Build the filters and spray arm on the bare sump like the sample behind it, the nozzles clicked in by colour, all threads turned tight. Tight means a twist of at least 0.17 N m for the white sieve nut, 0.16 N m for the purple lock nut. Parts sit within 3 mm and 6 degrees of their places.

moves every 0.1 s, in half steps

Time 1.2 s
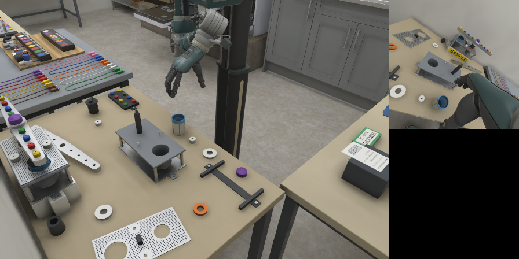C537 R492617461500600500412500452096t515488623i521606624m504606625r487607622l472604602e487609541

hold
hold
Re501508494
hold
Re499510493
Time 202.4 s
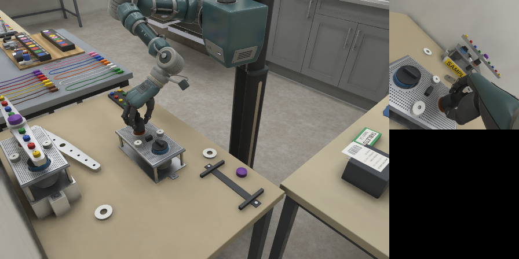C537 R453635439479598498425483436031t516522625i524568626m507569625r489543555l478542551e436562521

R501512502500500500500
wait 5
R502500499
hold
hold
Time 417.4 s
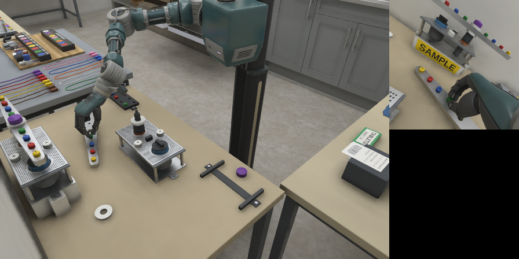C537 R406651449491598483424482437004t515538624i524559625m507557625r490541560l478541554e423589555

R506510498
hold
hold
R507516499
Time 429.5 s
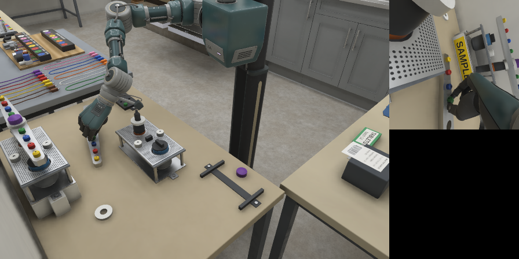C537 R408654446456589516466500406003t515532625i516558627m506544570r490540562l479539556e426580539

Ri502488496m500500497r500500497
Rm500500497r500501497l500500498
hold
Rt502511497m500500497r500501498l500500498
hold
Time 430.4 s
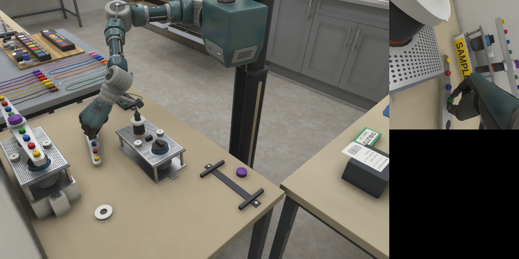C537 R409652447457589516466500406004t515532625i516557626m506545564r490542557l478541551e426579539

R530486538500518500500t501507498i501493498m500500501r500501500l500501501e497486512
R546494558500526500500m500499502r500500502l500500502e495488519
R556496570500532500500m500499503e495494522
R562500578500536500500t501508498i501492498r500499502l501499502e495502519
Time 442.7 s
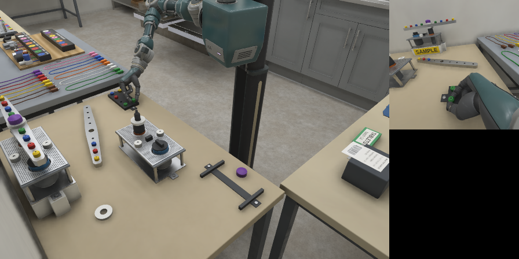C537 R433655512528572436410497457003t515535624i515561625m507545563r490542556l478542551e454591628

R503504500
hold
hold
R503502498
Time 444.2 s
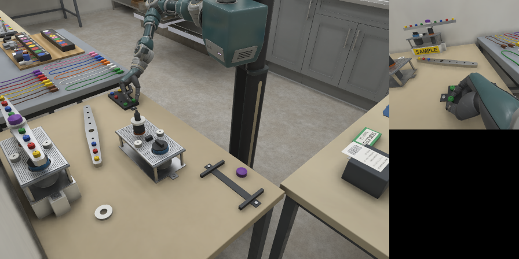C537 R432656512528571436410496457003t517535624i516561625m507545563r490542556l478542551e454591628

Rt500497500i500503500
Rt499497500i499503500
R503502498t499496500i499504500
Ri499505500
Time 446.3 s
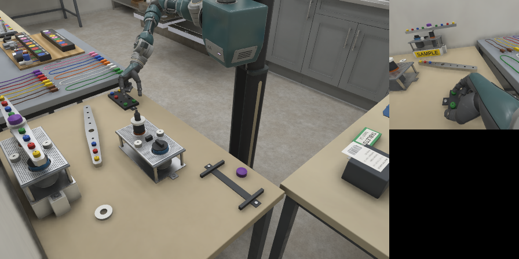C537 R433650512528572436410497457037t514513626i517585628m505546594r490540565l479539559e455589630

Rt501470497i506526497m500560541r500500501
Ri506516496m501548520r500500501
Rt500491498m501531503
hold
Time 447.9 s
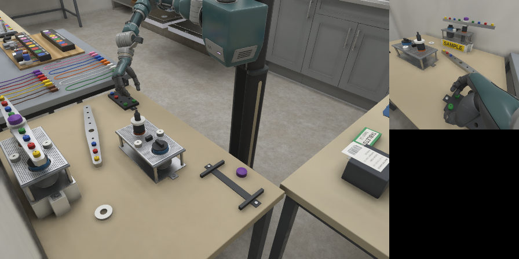C537 R432645512540587470443498418042t515515625i524573626m506572625r490540566l479539559e447580623

R505496493510462515500t500510500i500495500m500495500
R506500495510462515500t500510500i500495500m500497500
R506502495508464517500t501505499i500496499m500496499
R503502495507464518500t500501500i500498500m500499500
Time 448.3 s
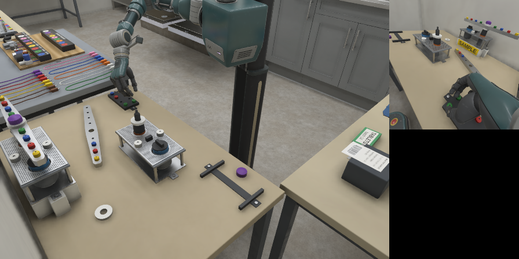C537 R433646511535593486467498406026t515525624i524566625m506566625r490540566l479539559e442579618

R505504496507464518500t500504499i500498499m500498499
R505504496505464516500t501513497i499495499m500495498r500500498l500500498e484492480
R505504496504466517500t500502500i500499500m500499500r499500500l499500500
R505504496502464519500t501507498i500497499m500497499r500500499l500500499
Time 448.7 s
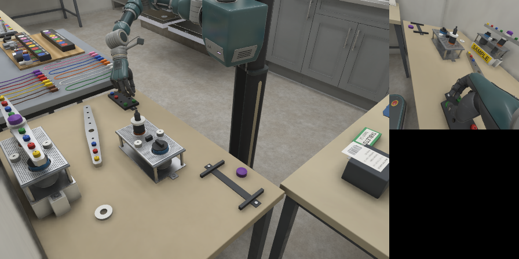C537 R433647511525597497492499400017t516532623i523564625m506563624r490540565l478539559e439578613

R506504498501464517500t499494502i501504501m500504502r500500501l500500501
R506504498501464517500m500503501
R506504498499464518500
R506504498497464518500
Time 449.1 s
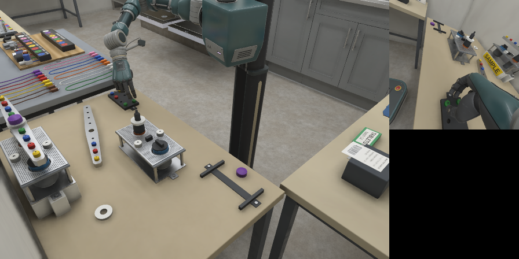C537 R433648511512599502518500402024t515527625i524567625m506566625r490540566l478539559e437578610

R506504501497466518500
R506504501495466517500
R506510501496470514500e497502492
R504512499497478510500
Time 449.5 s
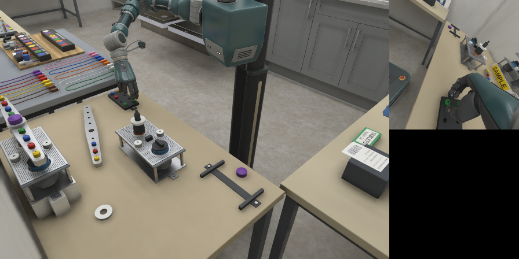C537 R433650511501600500540500408024t515527625i524567625m506567625r490540566l478539559e436579609

R503508498499490506500
hold
hold
R503500500500500500500
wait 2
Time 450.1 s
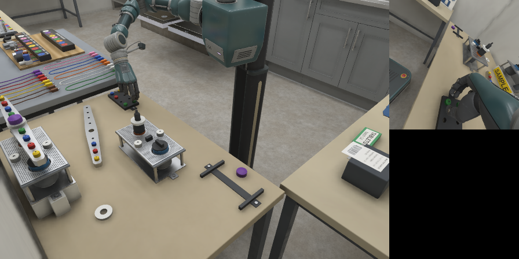C537 R433651511500600500543500410024t515527625i524567625m506567625r490540566l478539559e435579608

R502514499
R503528500
R503532500
R503522500
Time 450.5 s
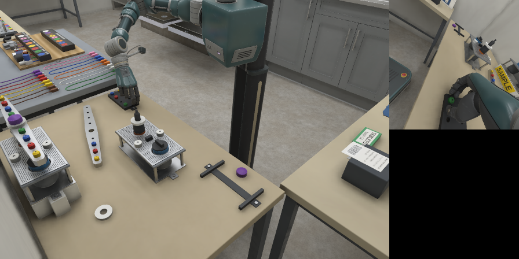C537 R433655511500600500542500409025t515527625i524567625m506566625r490540566l478539559e435581607

R503512500
hold
hold
Rt500506500i500495500m500495500
hold
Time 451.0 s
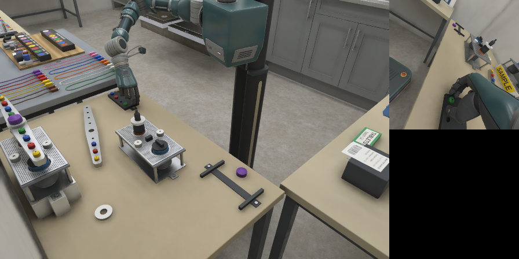C537 R433655511499600501542501409024t515527625i524566625m506566625r490540566l478539559e435581607

Rt500506500i500495500
R504512499t500507499i500495500m500495500
Rt500507499i500499500m500495500
Rt500505499i499498500m500500499
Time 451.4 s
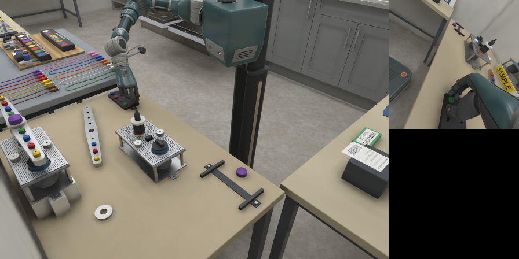C537 R433655511499600501542501409016t515529625i524562626m506559625r490540566l478539559e435581607

Rt500509498i499496499m500500499r500500499l500500499
Rt500512497i499495498m500499499r500500497l501500497
Ri499494498
Rm500498499r500500497l501501497
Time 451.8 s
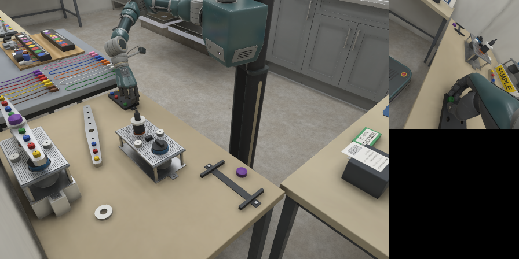C537 R433655511499600501542501409010t515535624i524562626m506558624r490540563l479539557e434581607

Rr500500497l501501497
Rt501507498i499494498m500497499
Rr500500497l500500498
R504504499r500500497l500500498
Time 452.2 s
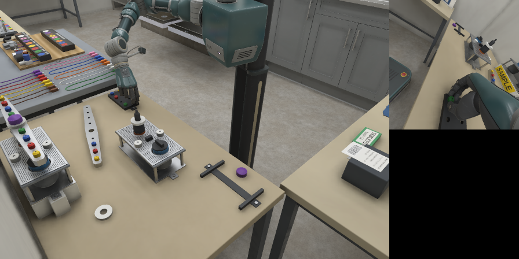C537 R433655511499600501542501409009t515536623i524562625m507558624r490540560l479540554e435581607

R504494499
R502478496500504500500
R498460488498510501500r500501498l500501499
R493460472498520501500
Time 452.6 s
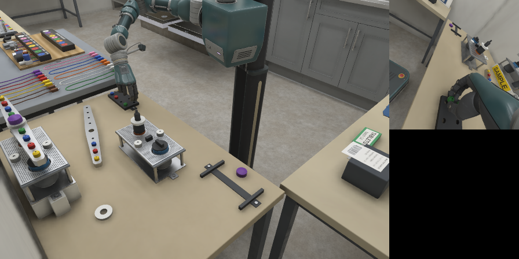C537 R432650509499600500538500407008t516536623i524561625m507558624r490540557l479540552e435580607

R484474451500530500500e484476470
R477488436500536500500t500507498r499501499l500501499
R472494430501540502500
R475498430500540500500
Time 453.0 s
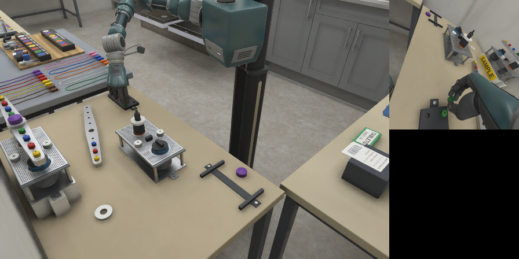C537 R427648496500600501513501401008t515536623i524561625m507558624r490541556l478542551e431575599

R476500432500540500500r500502499
R475500433498540501500
R475498430500542503500
R475500430501542502500
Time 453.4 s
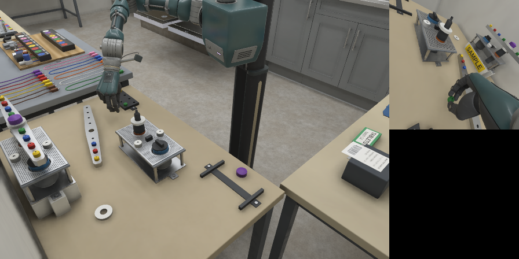C537 R422648482500600501484501401008t515536623i524561625m507558624r490543556l478542551e426573586

R475500430500540500500
R474500432500540500500e487502426
R475498433500542503500
R476498432500542503500
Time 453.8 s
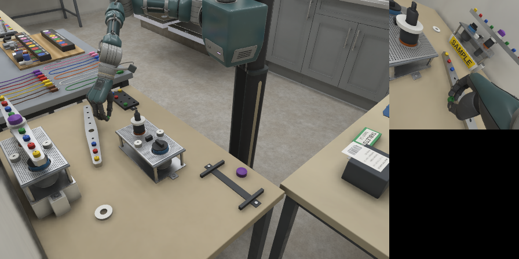C537 R416648468500600501456501410008t515536623i524561625m507558624r490543556l478542551e423573571

R476500432500540500500
R474500432500540500500
R475502430498540501500
R479510438500538503500e509510421
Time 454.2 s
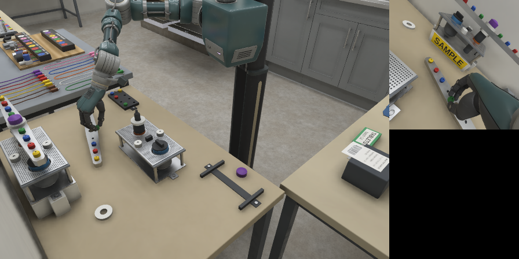C537 R410648454501600500433501426008t515536623i524561625m507558624r490543556l478542551e423576554

R483516450500532503500
R489516467501522502500
hold
R500502497
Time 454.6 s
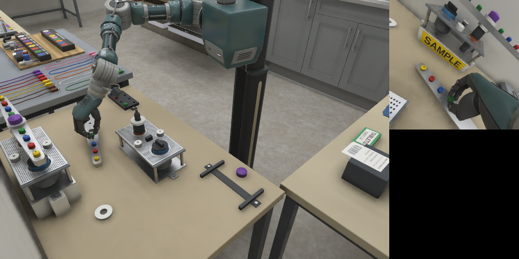C537 R408651448500600501424501436008t515536623i524561625m507558624r490543556l478542551e425578544

hold
hold
R502504503497500505500t501506498i499496499
R501506507492500509500t501505499
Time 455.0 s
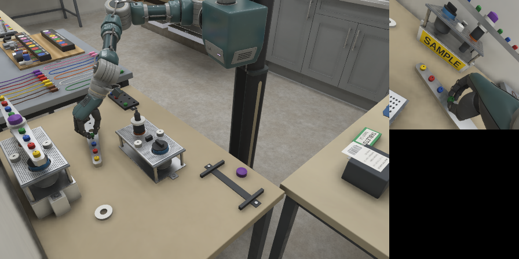C537 R408652449498600499424498436008t515536623i524561625m507558624r490543556l478542551e425578544

R502506509493500508500t501504499m499498499r500500501
R502502503t500504499
R502502499i500497499m500499500l500500501
R503504498r500500501
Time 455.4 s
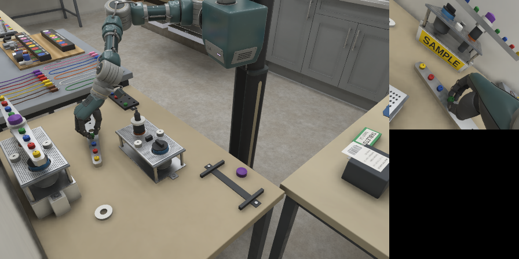C537 R407652449496600497424495436008t515536624i524560625m506558624r490543557l478542551e424579546

Rt500503499m501500500r500499501l501499501
Ri499498500r500499502l501499502
hold
hold
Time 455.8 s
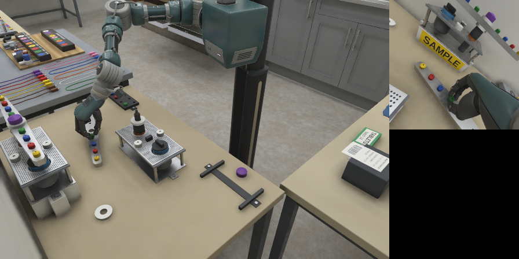C537 R408653449496600497424495436009t515536623i524561626m507558624r490542559l479541553e424579546

R502500499503500498500i499496499m499499500
R502500499506500498500
R502500499506500498500
Ri500497499
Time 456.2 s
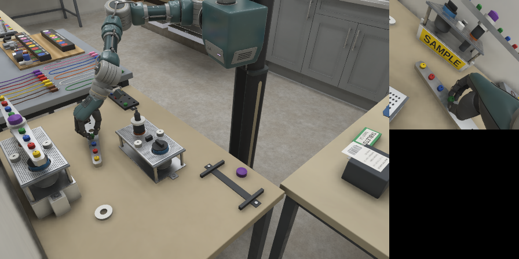C537 R407653449497600500424498436009t515536623i524561626m506558624r490542559l479541554e424579545

hold
hold
Rt500501500i499498500
Rt499500500i499500500m500499500
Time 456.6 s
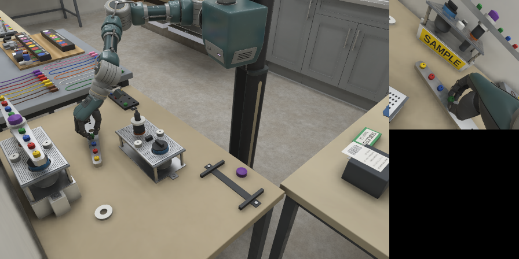C537 R407653449497600500424498436009t515535624i524561626m506558624r490542559l479541554e425579545

Rt500499500i500501500m500501500
Rt500498500i500502500m500502500
Rt500498500i500503500m500503500
Rt500498500m500503500
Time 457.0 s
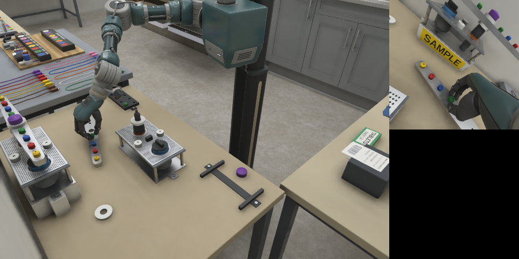C537 R407653449497600500424498436013t515533624i524564626m506560625r490542559l479541554e425579545

Rt500498500m500503500r500500502l500500501
Rt500498501l500500503
Rt500498501m500502501
Ri500499500r500500502l500500503
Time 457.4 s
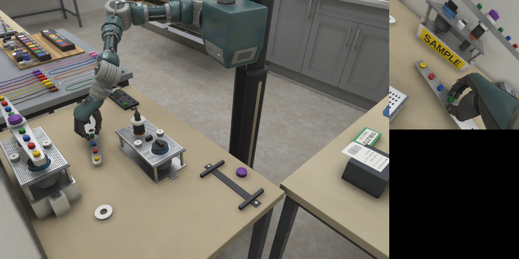C537 R407653449497600500424498436018t514531625i524565626m506563625r490542561l478541556e425579545

R502496499t501499500
R502492499r500500502
R502490499499500498500r500500502l500500501
R502490499501500494500
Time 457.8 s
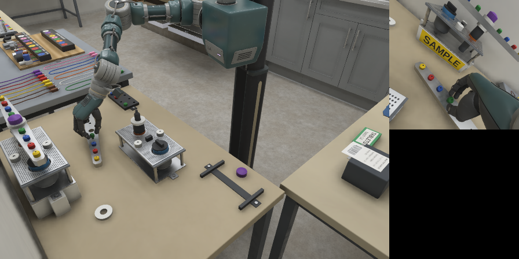C537 R407651449498600500424499435018t515530624i524564626m506563625r490542563l478541558e424578545

R502494499r500500502l500499501
R502496496
Rr500499501
Rr500499501l501499501
hold
Rt500505500i500493500m501495500r500499501
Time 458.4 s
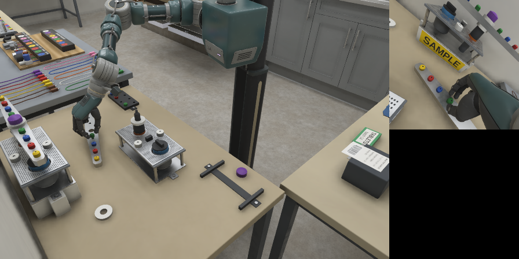C537 R407651449500600500424500435018t515530624i524564626m506563625r490541565l479539559e425578545

R504498502
Rt500505500i500493500m500495500
Rt500505500i500493499m500494500
Rt500504500i500493499m500494500
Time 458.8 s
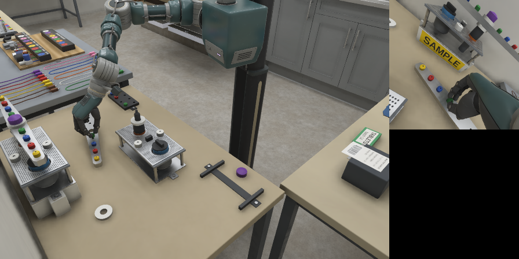C537 R408651449500600500424500435006t515535625i524556626m506558626r490540566l479539560e424578545

Rt499500500m500494500
Rt500505498i499498499m500499498
Rt501508497m499499498r500500497l500500498
Rt501508498i499499499m500498498
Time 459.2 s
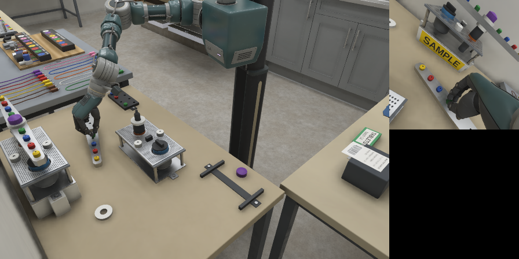C537 R408650449500600500424500435000t515538624i523552625m506554625r490540565l479539559e425578545

Rt501505499i500498500m500498500r500500497l501500497
Rr500500497
Rr500501498l500501498
hold
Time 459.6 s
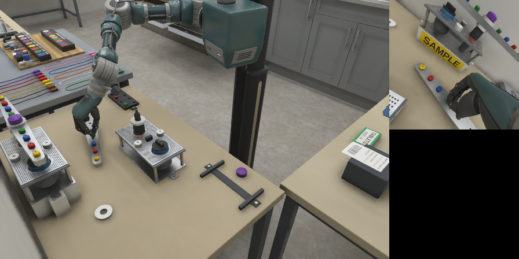C537 R407650449500600500424500435000t515540624i524550625m506553625r490541561l479540556e424578545

Rt500503499r499501499l500501499
Rt500504499r499501499l500501499
Ri499498499r500501498
Rl500500499
Rl500500499
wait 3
R504500499
hold
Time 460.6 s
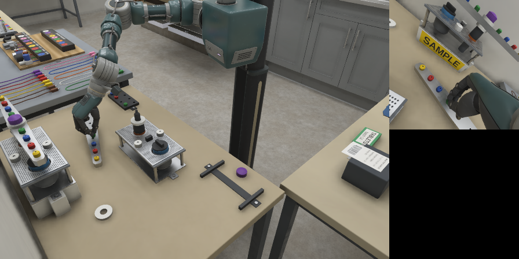C537 R408650449500600501424500436000t515540624i523550625m506553625r490542559l478541554e425578545

R504498499
R502496499
Rt501502499i500499500
hold
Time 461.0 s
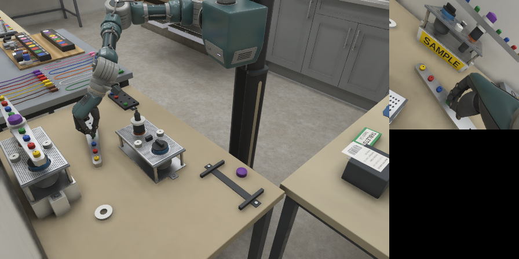C537 R408650449500600501424500435000t515541623i523550625m506553625r490542559l478541554e425578545

Rr500500501
Rl501500501
hold
R503498500t500501500i500500499m500501500
R503496500t500496500i500506500m500505500r500500502l500500502
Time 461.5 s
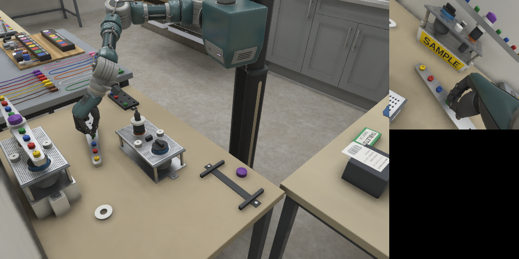C537 R408650449500600501424500435000t515540623i523550625m506553625r490542560l479541555e424578545

R503494500t500491501i501511501m500509501l501498503
R502494499t500490501i500513501m500510501l500498503
Rr499500502l500499503
Ri500504500
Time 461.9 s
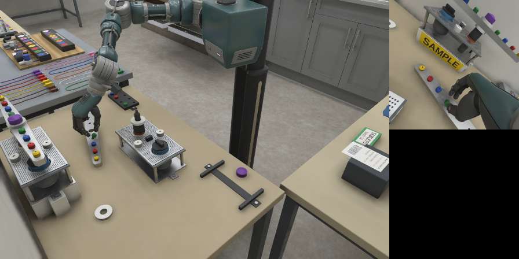C537 R408649449500600500424500436017t515531624i524563626m506563626r490542563l479539558e424577545

R503502498r500500502
R503508498
R503510498r500499501
Rr500499501
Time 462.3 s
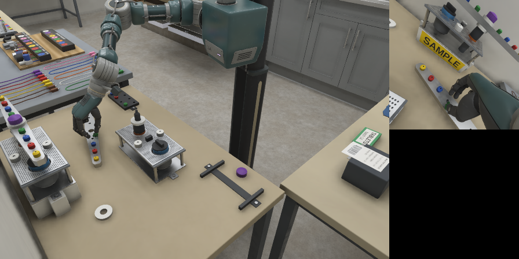C537 R407651449500600500424500435019t515530624i524564626m506564626r490541565l479539559e425578545

hold
Rr500499501
hold
hold
R502494499t500499500
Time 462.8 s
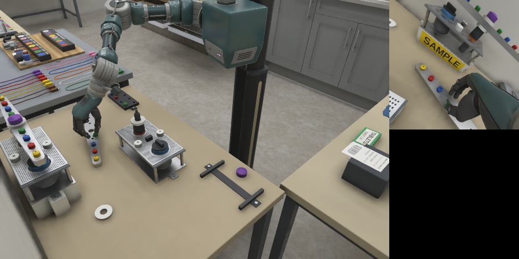C537 R408651449500600500424500435018t515530624i524564626m506564626r490540566l479539559e425578545

R502488499
R502480499e502482499
R503474500e502478499
R504464499e501480502
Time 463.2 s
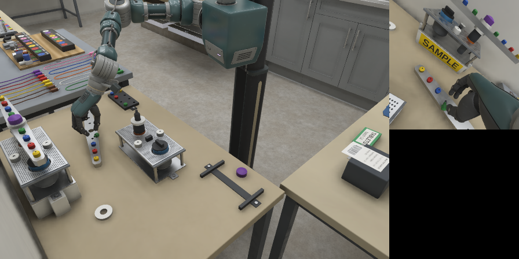C537 R408647448500600500424500435019t515529624i524564626m506564626r490540566l479539559e425575545

R503470500t500501500
hold
R502496499
hold
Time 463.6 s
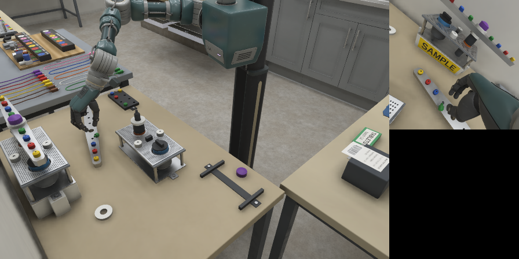C537 R408643449500600500424500435019t515530624i524564626m506564626r490540566l479539559e425573545

hold
Rt500498500i500502500m500500499
Rt500490502i499513502m499491493
Rt499475502i497527502m499481476
Rt500465500i494535499m499482462
